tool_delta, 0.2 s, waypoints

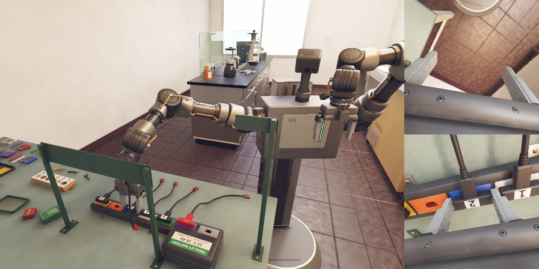R -290 640 709, -6 99 -14, 93 0 -37, 63. L 479 378 784, 0 100 0, 100 0 -1, 110. Base. Camera 691, -1 42 91, 100 2 0

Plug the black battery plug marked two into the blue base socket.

R502500475500499500500 L500500500 B500500500
